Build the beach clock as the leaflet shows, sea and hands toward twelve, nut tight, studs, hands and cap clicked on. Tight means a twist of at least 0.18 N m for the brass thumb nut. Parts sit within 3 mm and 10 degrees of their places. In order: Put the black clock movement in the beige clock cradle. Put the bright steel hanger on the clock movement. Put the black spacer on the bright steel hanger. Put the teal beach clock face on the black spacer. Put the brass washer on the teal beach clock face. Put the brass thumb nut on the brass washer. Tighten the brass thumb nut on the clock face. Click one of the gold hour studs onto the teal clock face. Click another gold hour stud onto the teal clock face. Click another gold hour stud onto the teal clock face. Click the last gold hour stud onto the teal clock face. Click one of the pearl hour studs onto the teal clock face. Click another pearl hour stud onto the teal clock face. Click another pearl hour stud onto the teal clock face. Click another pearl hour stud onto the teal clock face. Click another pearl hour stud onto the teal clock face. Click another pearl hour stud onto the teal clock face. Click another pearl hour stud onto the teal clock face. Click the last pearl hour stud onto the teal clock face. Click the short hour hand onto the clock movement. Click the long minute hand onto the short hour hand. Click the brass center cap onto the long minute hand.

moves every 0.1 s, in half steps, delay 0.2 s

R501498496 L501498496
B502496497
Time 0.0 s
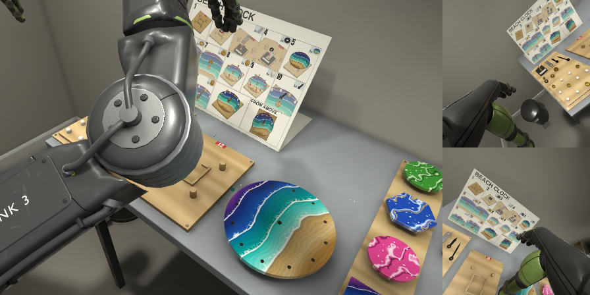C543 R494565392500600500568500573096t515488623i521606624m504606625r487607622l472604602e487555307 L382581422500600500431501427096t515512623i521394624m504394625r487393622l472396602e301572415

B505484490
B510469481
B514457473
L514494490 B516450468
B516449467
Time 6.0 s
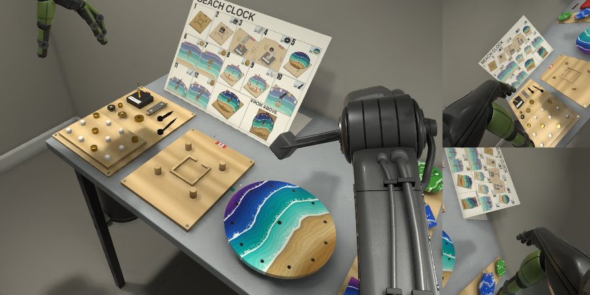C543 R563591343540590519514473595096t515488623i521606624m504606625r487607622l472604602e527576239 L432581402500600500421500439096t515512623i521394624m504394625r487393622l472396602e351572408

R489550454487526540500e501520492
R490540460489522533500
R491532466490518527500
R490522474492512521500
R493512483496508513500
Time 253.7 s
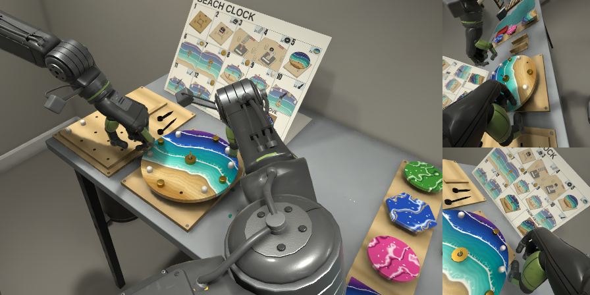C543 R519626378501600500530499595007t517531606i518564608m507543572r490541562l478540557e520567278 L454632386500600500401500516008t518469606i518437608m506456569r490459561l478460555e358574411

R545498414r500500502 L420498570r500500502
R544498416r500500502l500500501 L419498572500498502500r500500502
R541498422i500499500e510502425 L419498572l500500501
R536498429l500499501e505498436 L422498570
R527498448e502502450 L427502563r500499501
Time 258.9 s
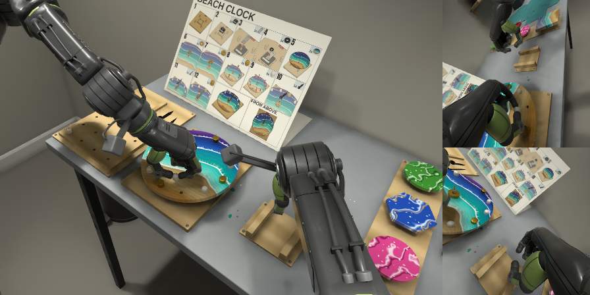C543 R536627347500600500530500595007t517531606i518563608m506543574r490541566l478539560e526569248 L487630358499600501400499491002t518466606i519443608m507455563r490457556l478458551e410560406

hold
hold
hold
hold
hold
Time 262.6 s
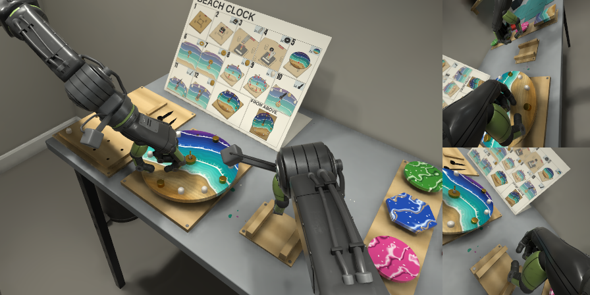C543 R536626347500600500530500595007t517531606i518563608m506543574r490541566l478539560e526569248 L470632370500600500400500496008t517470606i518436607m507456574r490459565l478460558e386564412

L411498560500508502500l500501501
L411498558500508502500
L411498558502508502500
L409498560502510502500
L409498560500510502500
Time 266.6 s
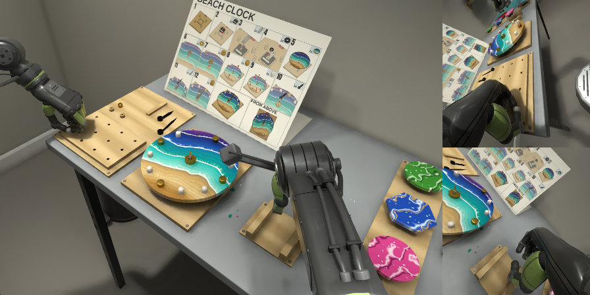C543 R536626347500600500530500595007t517531606i518563608m506543574r490541566l478539560e526569248 L413644409500600500401500515002t517466606i518441608m507456574r490459566l478461560e322603386

L500480498t501496499i501504499m500500497l501499497
L502462498t500496499m500500497r500500497l501499497e507500507
L511438496i500504499m500500497r500500497e512496516
L525424496t500496498i500504498m500500497l500500498e525480533
L556446493500504500500t500495498i500505498m500500497r500500497l500500498
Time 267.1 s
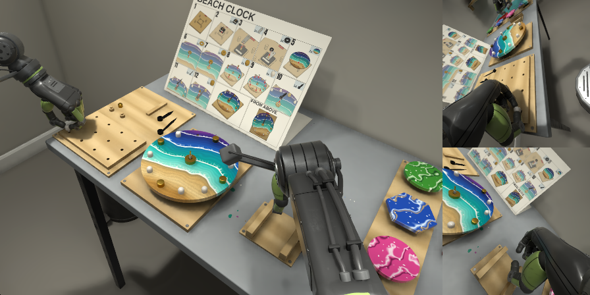C543 R536626347501600500530500595007t517531606i518563608m506543574r490541566l478539560e526569248 L413639409500600500401500515001t518466606i519442608m507456570r490459562l479460556e323603388

L586474492500506500500m500500497l500500498
L603492493500506500500
R498498498t500499500i500501500 L605498493500506500500m500500497r500499497l500499498
R484498501500496500500i500501500 L605500491500506500500
R463498506500490500500i499500500 L605498489500506498500
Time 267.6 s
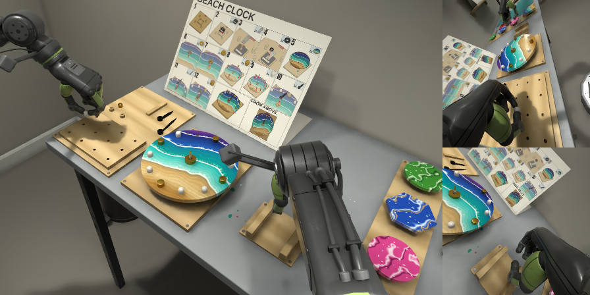C543 R536626347501600500530500595007t517531606i518563608m506543574r490541566l478539560e526569248 L433629408499600500402499519001t518466606i518443608m507456566r490459559l479460553e340585404

R435498512500484500500i500499500 L603498489500506498500m500499498r500499499l500499499
R414498516502480500500 L603498491500506498500
R404496519502476500500 L603500491500506498500
R397496520500474500500e496490534 L603500491501506496500
R395498521500474502500e493484541 L603498493501506496500
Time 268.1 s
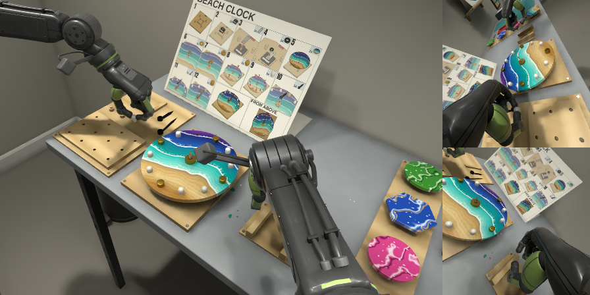C543 R520627351501600501517499599008t517530606i518564608m506543574r490541566l478539560e526568252 L462629406499600500403499525002t518466606i518443608m507455563r490458557l478458551e369571413

R397498522500474502500 L603498493500506498500
R404498519500476500500 L597498492502506498500
R416500517500480500500 L586500492502506498500
R446512509500486500500 L556510495
R475520502 L525520496
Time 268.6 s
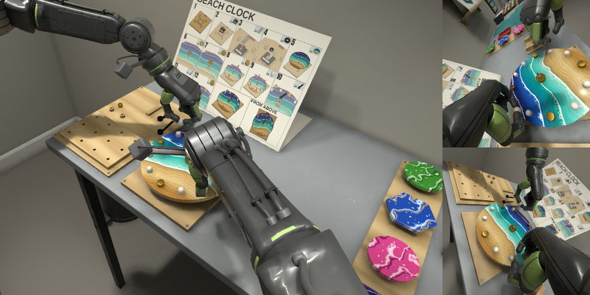C543 R496626356501600500495500600008t517530606i518564608m506543574r490541566l478539560e524566261 L487629404499600500405499531002t518466606i518443608m507455562r490458556l478458551e391569413

R490516498502498502500 L506514499
hold
hold
hold
R503506496 L496508499
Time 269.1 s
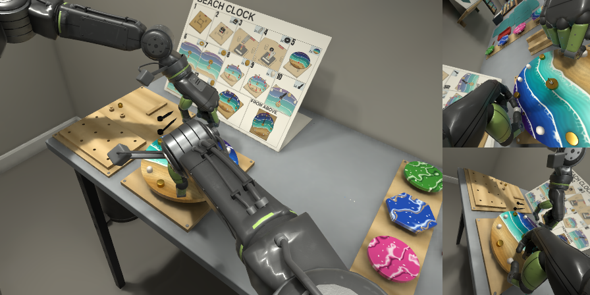C543 R488630358500600500488500599008t517530606i518564608m506543574r490541566l478539560e524567266 L495632404500600500405500532002t518466606i518443608m507455562r490458556l478458551e399571412

R503516496 L496516499
R503522496 L496518499e504504501
R500522498 L498512500
R500518498 L500504498
R498514498
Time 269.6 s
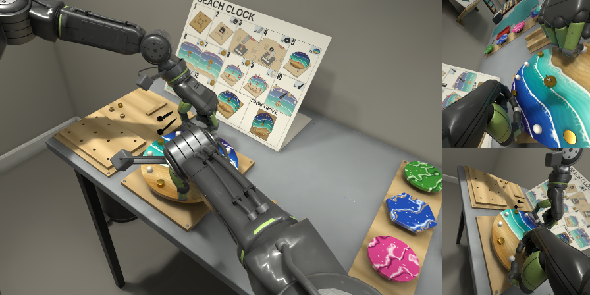C543 R489634358500600500488500599008t517530606i518564608m506543574r490541566l478539560e525570266 L494636404500600500405500532002t518466606i518443608m507455562r490458556l478458551e399572413

R498508498
hold
hold
Rt500505500i500495500
hold
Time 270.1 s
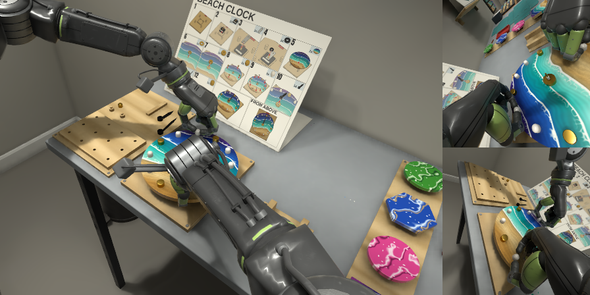C543 R489637358500600500488500599008t517530606i518564608m506543574r490541566l478539560e525571266 L494636404500600500405500532002t518466606i518443608m507455562r490458556l478458551e399572413

Ri500495500
Ri501495500
Rt500498500i500499499
Rt501499499i501497498m500500499r500500499l501500499
Rt501502498i501496497m500500497r500500497l501500497
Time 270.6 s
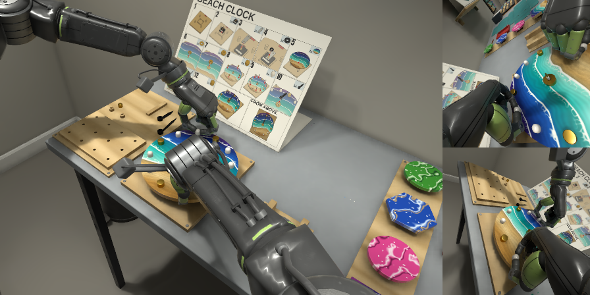C543 R489637358500600501488499599001t517534607i518559609m506543574r490541566l478539560e525571266 L494636404500600500405500532002t518466606i518443608m507455562r490458556l478458551e399572413

hold
Rt500504498i500495498m500500497r500500497
Rm500500497r500500497l501501497
Rm500500497 Lt500496499i501505497r499499499
Rt500503499i501495498m500500497r500500497
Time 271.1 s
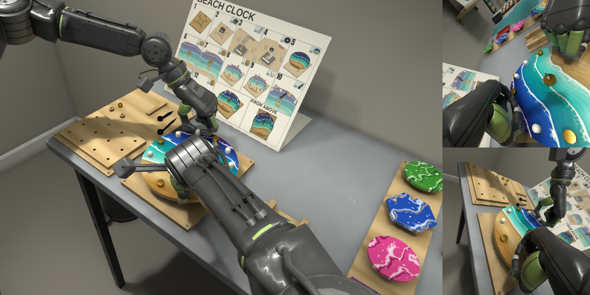C543 R489637358500600501488499599001t518534606i518558608m506543570r490540562l479539556e525571266 L494636404500600500405500532002t518466606i518443608m507455562r490458556l478458551e399572413

Rm500500497r500500497l500500498
Rt500505498i501493497m500500497l500500498 Lt500494497i501507496m500500501
Rt501511494i502488493m500501498r499501498l500501499 Lt501488494i503512493m500500502r500500501l501501501
Rt502517491i504483489m500501498l500501499 L498498498t502482490i504517488
Rt502517490 L498502498m499500500
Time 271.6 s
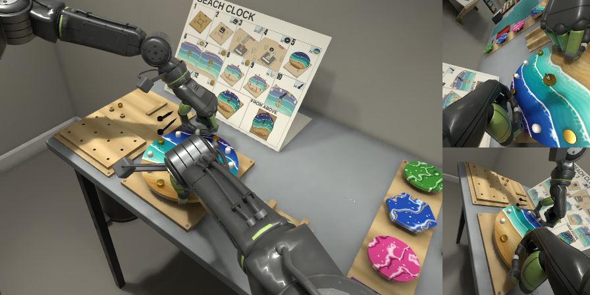C543 R489637358500600501488499599001t518534606i518557608m506543565r490541558l479540553e525571266 L494636404500600500405500532002t518466606i518443608m507455563r490457556l478458551e399572413

Rt502518490i504482488m500501498r500501499l500501499 L498504498t502481490i504518488m500500499r500500499
R501504496e497496504 L498506498l500499499
R501508496r500501499l500501499 L498508498t501486492i503515490m500500499r500499499
R499512496r500501499 L498514498t501485492
R501516496 L500518498t502483491i504517489
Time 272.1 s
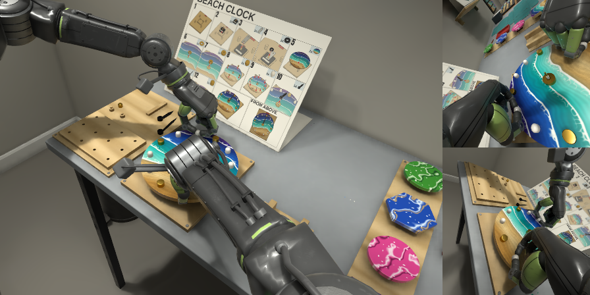C543 R489637358500600501488499599001t518535606i518558608m506545563r490542557l478542552e525570266 L494637404500600500405500532001t518465606i519443608m507455563r490457556l478458551e399573413

R501520496 L498522498t502482490i504518488
R501522496 L498524498i504518488
R501522496 Li504518488
Lt502481490i504518489
hold
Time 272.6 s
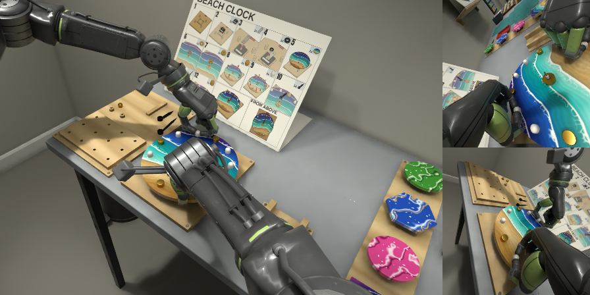C543 R489637358500600502488498599002t518534605i519558607m506545563r490543556l478542551e525571267 L494637404501600501405501532002t518466606i518443607m506455563r490457556l478458551e400574413

hold
R501514496 L498516500
R501508496t502514493i503486492 L498510500t502485493i503514493
R501502496t501505498i501495498 L498504498t500495498i501505498
R501498496t500499500i500501500 L498498498t500501500i500499500
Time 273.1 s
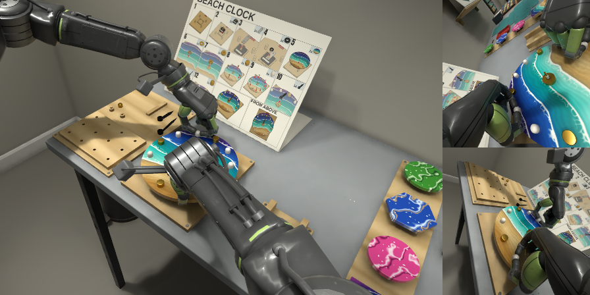C543 R489637358500600501488499599002t518535605i518558608m506545563r490543556l478542551e525571267 L494637404501600500405500532001t518466606i518443608m506455563r490457556l478458551e400574413

R499496496t500496501i500503500 Lt500504500i500497500
R499494496t500496500i500504500 L498496498t500501500i500499500
R499482496 L496482499t500502500i500498500
R503468496t500500499i500502500m500500501r500500501l500500501 L496466499500498500500t500502500i499495500m500501503r500501502l500501501e496482497
R517452495t500501500m500499505r500499502l500498503 L491468503500486500500m500501507r500502506l501502505e490474496
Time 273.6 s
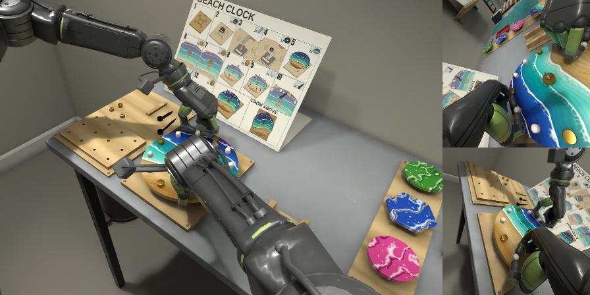C543 R489636358500600500489500599007t518531606i518561608m506545563r490543556l478542551e525570266 L494636404500600500405500532005t518468606i518441608m506455563r490457556l478458551e399573413

R538446490t500500501i499501500m500500506r500498506l501497504 L489480506500474500500i499496500m500502507r500501504l500502503e484474497
R563464484m500500506r500499504l500499504 L486490512500468500500m500501507r500503504l501502506e482474497
R584486479m500500506l500500502 L484496512500464500500m500500505r500502504
R593500477m500499504r500500502l500500502 L484498512500464500500r500501505l501501504
R593498477m500499504 L484496512502464500500e484488499
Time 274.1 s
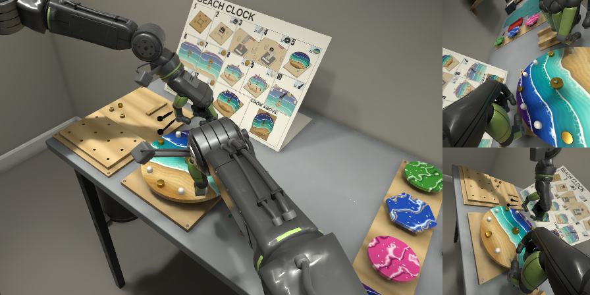C543 R502626355500600500488500599007t518531606i518563608m506544570r490541561l478540556e526568257 L491632407500600500400500509009t518470606i518436608m506457572r490460562l479461557e395565412

R591498477m500500502r500500502l500500502 L482498513502464500500l500500501e483502503
R591498478r500500502 L482500513500464500500m500500501e485506504
R584500479r500500502l501500502 L484498514500462500500e489504502
R574498482r500500502l501500501 L484496514500462500500e491506503
R555500485 L484496512500464500500e491506503
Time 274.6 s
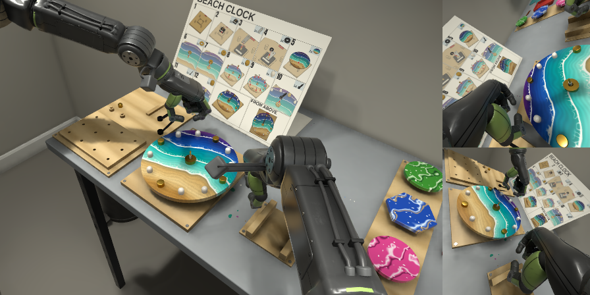C543 R527626349499600501488499599007t518531606i518563608m506544574r490541564l478540558e527575250 L487632411500600500403500474009t518470606i517435608m506457574r490460566l479461559e390564412

R536498492r500499501l500499501 L482498511500464500500e498498500
R515498496 L482498513500464500500
R502498498 L482498513500464500500
L482498513502464500500
L482498513502464500500
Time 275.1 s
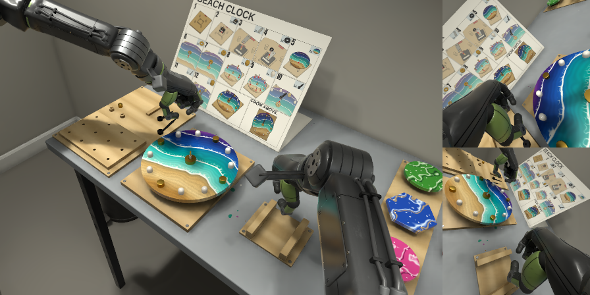C543 R536626347500600501488499599007t518531606i518563608m506544574r490540566l478539560e527577249 L482632414500600500418500443009t518470606i517435608m506457574r490460566l479461559e389564412

L484498512500464500500
L484498512500464500500e513492496
L482498511500464500500e515488494
L482498511500464500500
L482498513500464502500
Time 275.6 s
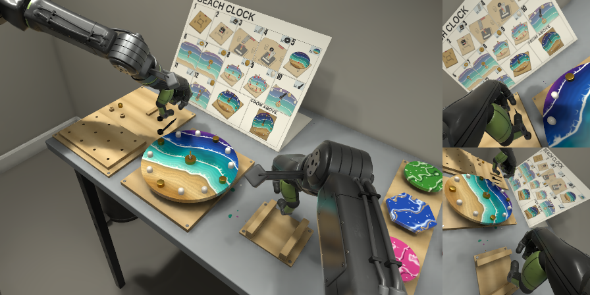C543 R536627347500600501488499599007t518531606i518563608m506544574r490540566l478539560e527577249 L478632418500600500442500418009t518470606i517435608m506457574r490460566l479461559e390562412

L484498514500464502500
L484498512502464500500
L482498511502464500500
L482498513500464500500
L484498514500464500500e517494495
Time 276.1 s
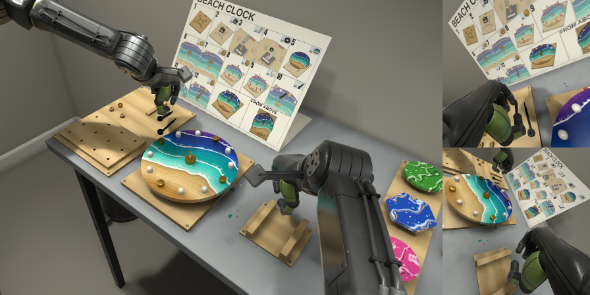C543 R536627347500600501488499599007t518531606i518563608m506544574r490540566l478539560e528576249 L473632422500600500474500404009t518470606i517435608m506457574r490460566l479461559e394562411

L484498512500464500500e521494493
L482498511500464500500e519498495
L484500512500464502500
L486504510500466502500
L486510510500470500500
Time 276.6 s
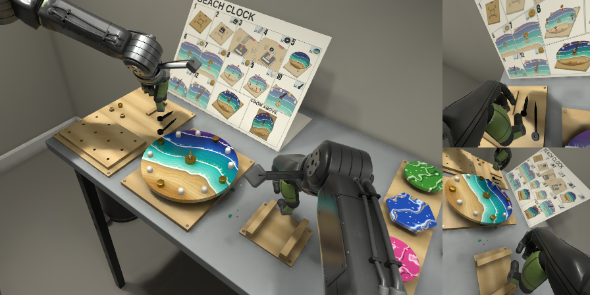C543 R536627347500600501488499599007t518531606i518563608m506544574r490540566l478539560e527577249 L469632426500600499508499400009t518470606i517435608m506457574r490460566l479461559e398561410

L487516508502476500500
L489522506502486500500
L495526503
L498518500
hold
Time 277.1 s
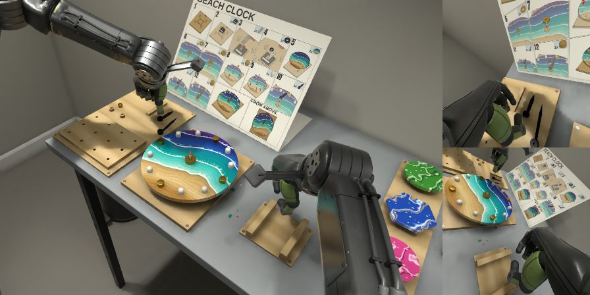C543 R536627347500600501488499599007t518531606i518563608m506544574r490540566l478539560e527577249 L466637429500600500526500404009t518470606i517435608m506457574r490460566l479461559e401564410

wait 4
R498498500
hold
hold
hold
L496508499
L496518499
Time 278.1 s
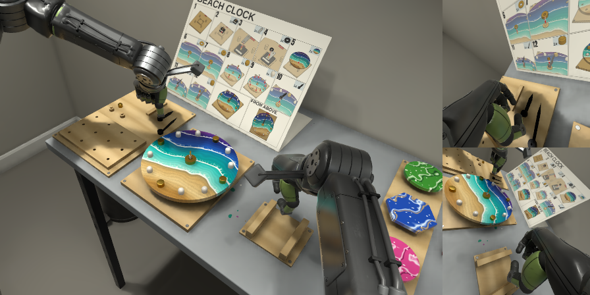C543 R536627347500600501488499599007t518531606i518563608m506544574r490540566l478539560e527577249 L466638428500600500526500403009t518470606i517435608m506457574r490460566l479461559e401565410

L496524497
L496524497
L496522497
L498516500
L498510500
